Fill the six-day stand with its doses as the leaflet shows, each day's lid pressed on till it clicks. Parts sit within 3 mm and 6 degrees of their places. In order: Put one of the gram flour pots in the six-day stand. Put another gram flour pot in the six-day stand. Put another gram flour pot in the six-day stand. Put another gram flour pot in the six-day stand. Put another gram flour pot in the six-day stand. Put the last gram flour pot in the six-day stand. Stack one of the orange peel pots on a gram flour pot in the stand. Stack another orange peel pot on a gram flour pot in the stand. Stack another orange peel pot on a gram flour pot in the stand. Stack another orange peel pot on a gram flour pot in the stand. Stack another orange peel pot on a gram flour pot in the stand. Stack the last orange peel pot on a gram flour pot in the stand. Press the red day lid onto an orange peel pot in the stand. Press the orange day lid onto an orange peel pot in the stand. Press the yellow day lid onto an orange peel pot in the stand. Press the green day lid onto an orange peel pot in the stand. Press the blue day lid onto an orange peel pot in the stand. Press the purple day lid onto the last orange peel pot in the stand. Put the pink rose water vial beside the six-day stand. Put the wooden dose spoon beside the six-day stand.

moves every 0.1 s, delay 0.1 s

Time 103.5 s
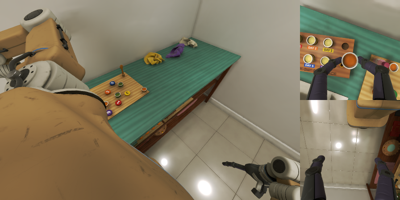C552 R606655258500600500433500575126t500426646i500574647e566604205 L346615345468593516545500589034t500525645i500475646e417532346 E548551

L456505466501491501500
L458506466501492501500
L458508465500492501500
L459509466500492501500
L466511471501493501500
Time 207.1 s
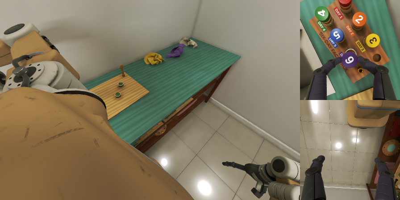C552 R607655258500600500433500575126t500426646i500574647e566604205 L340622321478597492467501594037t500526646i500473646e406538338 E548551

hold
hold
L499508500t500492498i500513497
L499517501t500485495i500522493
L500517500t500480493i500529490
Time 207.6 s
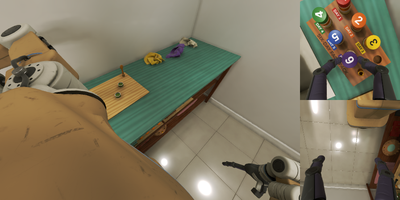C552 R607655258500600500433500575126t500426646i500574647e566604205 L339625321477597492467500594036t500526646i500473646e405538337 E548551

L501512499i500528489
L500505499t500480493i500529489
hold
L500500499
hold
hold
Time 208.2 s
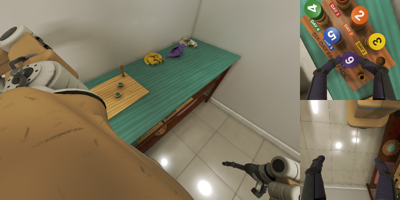C552 R607655258500600500433500575126t500426646i500574647e566604205 L339630321477597492467500594035t500525646i500474646e404539336 E548551

L500503499
L500506499
L500508499
L500509499
L500509499
hold
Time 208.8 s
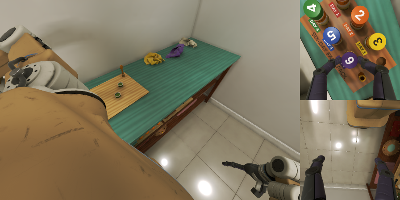C552 R606656259500600500433500575126t500426646i500574647e565604205 L338631322476597492467500594035t500525645i500474645e403540336 E548551

L501503499
L501498499
L500498499
L501498499
L501498499
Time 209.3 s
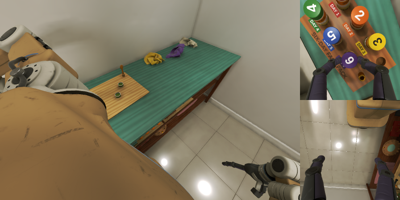C552 R606655258500600500433500575126t500426646i500574647e566604205 L339630321477597492467500594035t500525646i500474646e404539336 E548551

hold
Lt500485495i500522493
L500499498500501500500t500495499i500508499
L500498498500503500500t500501500i500499500
L500498498500503500500t500503500i500497500
L500498499500503500500t500504500i500495500
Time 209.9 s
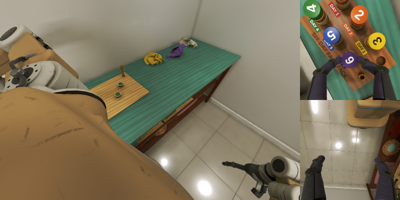C552 R607655258500600500433500575126t500426646i500574647e566604205 L339630321477597493469500595037t500527646i500473646e404539336 E548551

L500498499500503500500t500509500i500492500
L500495499i500494500
L501485499500498500500t500505500
L504475503500495500500t500501500
L513474516500498500500
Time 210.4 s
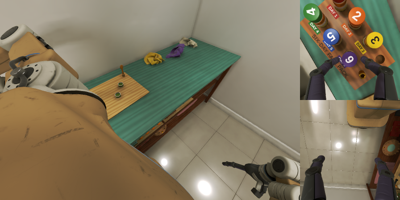C552 R607655258500600500433500575126t500426646i500574647e566604205 L340627321477597493471500596054t500536646i500465646e405539337 E548551

L522479529500502500500
L527486537500505500500
L528491540500506500500
L528495540500505500500
L528496541500505500500
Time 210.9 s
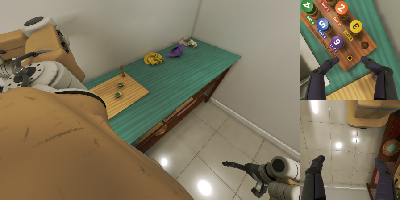C552 R607655258500600500433500575126t500426646i500574647e566604205 L350618337475597494474500597055t500536646i500464646e418535347 E548551

L526497541500506500500
L525499542500506500500
L525501543500506501500
L523503541500505501500
L519507534500504500500
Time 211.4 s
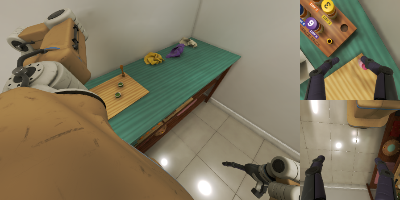C552 R606655258500600500433500575126t500426646i500574647e566604205 L364618360474596496484500599055t500536646i500464646e433533353 E548551

L513509524501503500500
L507506513
hold
L500498499500501500500
hold
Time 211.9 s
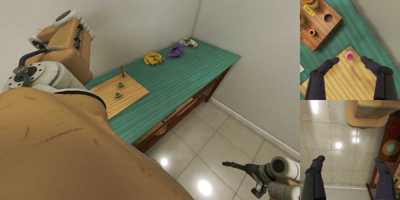C552 R606655258500600500433500575126t500426646i500574647e565604204 L371622371473596497489500599055t500536646i500464646e436534354 E548551

hold
hold
hold
L500513498t500495500i500505500
L500528498
L499533498t500495500
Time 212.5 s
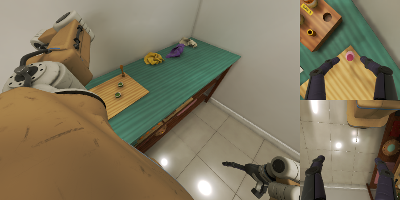C552 R606655258500600500433500575126t500426646i500574647e565604205 L370626371474596497490500599050t500534646i500466646e436535354 E548551

L499527498t500495500i500504500
L500516498t500495500i500504500
Lt500495500i500504500
L501499498t500495500i500504500
Lt500495500i500504500
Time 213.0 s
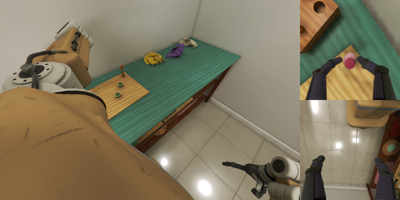C552 R606655258500600500433500575126t500426646i500574647e566604204 L370636371474596497490500599037t500526646i500472646e433541353 E548551

Lt500495500i500504500
Lt500495500i500504500
Lt500499500i500504500
Lt500497499i500504499
L500498499t500492497i500511497
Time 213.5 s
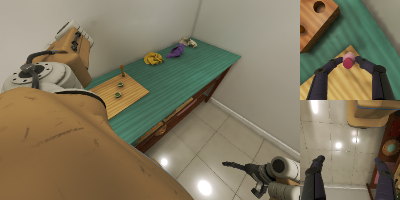C552 R606655258500600500433500575126t500426646i500574647e565604204 L370636371473596497490500599029t500522646i500476646e433541353 E548551

Lt500487495i500517494
L500495498t500487495i500518493
L499482498t500487495i500519493
L497468496i500519494
L486464486500503500500
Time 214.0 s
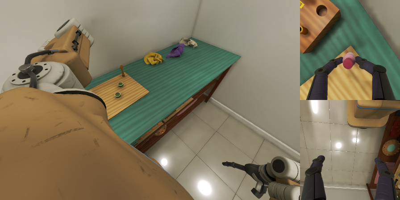C552 R606655258500600500433500575126t500426646i500574647e566604204 L370631371473596497490500599026t500520645i500477646e434540353 E548551

L473467475500505500500
L463474469500507499500
L458480467500508499500
L457484468500508500500
L455487469501507500500
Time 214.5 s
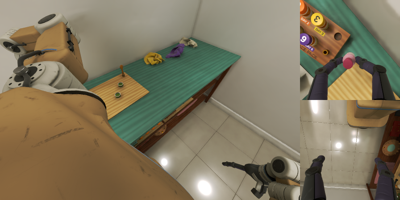C552 R606655258500600500433500575126t500426646i500574647e566604205 L353617358474596500501500600026t500520645i500477646e424535350 E548551

L459498473501507500500
L465510476500506500500
L478521485500504501500
L492527495
L500518500
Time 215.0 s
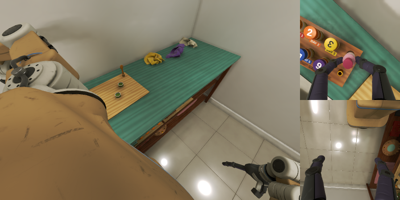C552 R607655258500600500433500575126t500426646i500574647e566604205 L336623347474597503511500599026t500520645i500477646e406538338 E548551

hold
hold
hold
L500507498
L500515498
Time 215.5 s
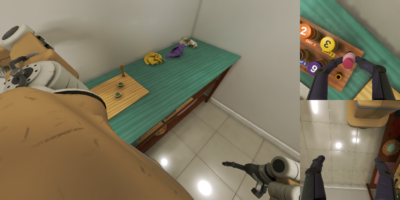C552 R607655258500600500433500575126t500426646i500574647e566604205 L336626348473596503511500599026t500520645i500477646e405539337 E548551

L500517499
L500515498
L501508499
hold
hold
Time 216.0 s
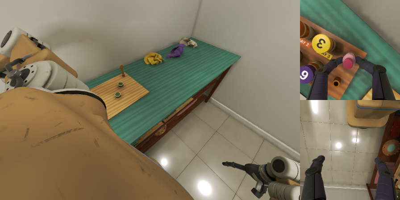C552 R607655258500600500433500575126t500426646i500574647e566604205 L336634347473596503511500599025t500520645i500478646e403541335 E548551

hold
L500499499501499500500t500490497i500514495
L500499499501498500500t500497499i500505499
L500498499500497500500t500501500i500499500
L500497498500497500500t500503500i500497500
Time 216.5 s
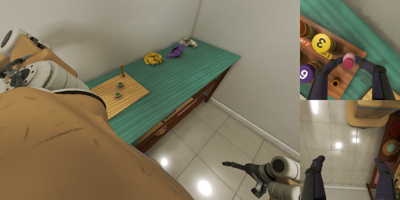C552 R607655258500600500433500575126t500426646i500574647e566604205 L336634348473596503509500600027t500521646i500477646e403541335 E548551

L500496499500497500500t500505500i500495500
L500493499t500516500i500485500
L501482498500502500500i500489500
L501470499500505499500t500509500
L506461504500501498500i500498500
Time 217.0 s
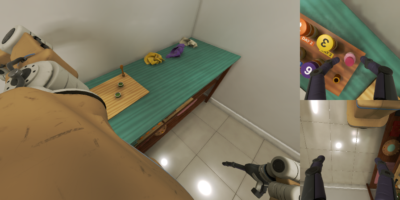C552 R607655258500600500433500575126t500426646i500574647e566604205 L336629348473596502508500600055t500536646i500465646e404540336 E548551

L512460511501494497500
L520471519500487496500
L526485524500483495500
L527492526501482495500
L528493527501482494500
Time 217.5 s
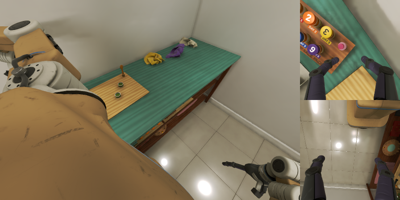C552 R607655258500600500433500575126t500426646i500574647e566604205 L345615357479598498489500599057t500537646i500464646e409536340 E548551

L529494526501482494500
L530495525502481494500e494495494
L530494525503481495500e498494497
L531493525503481495500e499495498
L530494524503482495500e500497499
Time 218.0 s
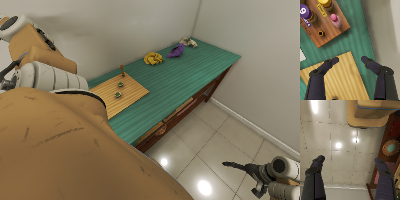C552 R607655258500600500434500575126t500426646i500574647e566604205 L360612372489599495457500590057t500537646i500464646e407534339 E548551

L530495523503482495500e503498501
L530495523504482495500e505499504
L532495524504481495500e506500506
L532496523504481496500e510500508
L531496522505482496500e515496511
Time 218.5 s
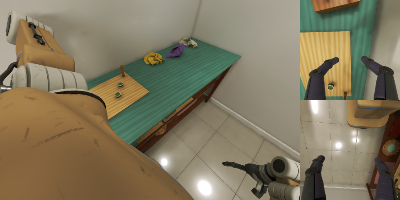C552 R607655258500600500433500575126t500426646i500574647e566604205 L377610385499600499429500570057t500537646i500464646e409533340 E548551

L531496522505482496500
L532496522505481496500
L532496521505482497500
L532497520505482497500
L532497520505482497500
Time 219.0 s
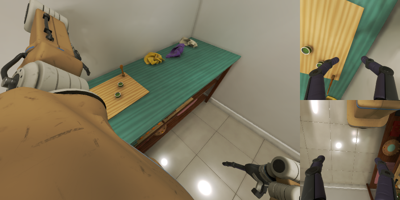C552 R606655258500600500433500575126t500426646i500574647e566604204 L393609399503600508409500542057t500537646i500464646e421528348 E548551

L532497521506482498500
L533497520506482499500
L533498520506482499500
L532498520505482500500
L533498521505481500500
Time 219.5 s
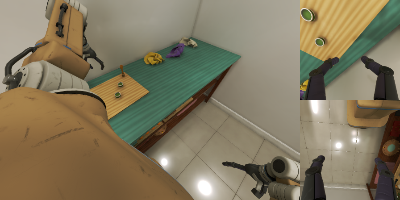C552 R606655258500600500433500575126t500426646i500574647e565604204 L411609411501598519400500509057t500537646i500464646e437522353 E548551

L534498520506481500500
L535499520506482500500
L535499520506482501500
L533500519506482502500
L534500519506482502500
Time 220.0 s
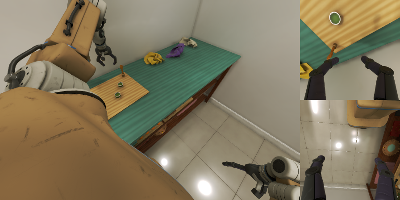C552 R606655258500600500433500575126t500426646i500574647e565604204 L429610423493596527403500475057t500537646i500464646e453520354 E548551

L535501519505482502500
L531505516504484502500
L525508513504487502500
L513505506503493501500
L505501501
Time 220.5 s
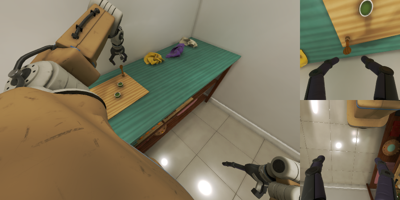C552 R606655258500600500433500575126t500426646i500574647e565604204 L444613432481593530414499448057t500537646i500464646e464526355 E548551

hold
hold
L500498498500500500500
hold
L500503499t500495500i500505500
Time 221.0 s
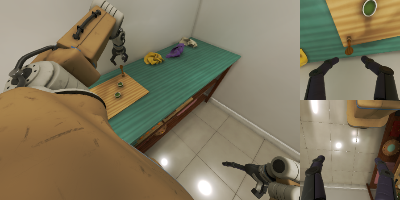C552 R606655258500600500433500575126t500426646i500574647e565604204 L444613432481593531415500448057t500537646i500464646e464527355 E548551

L500512501
L500524502t500495500
L499533500t500495500i500505500
L499535498t500495500
L499529498t500495500i500504500
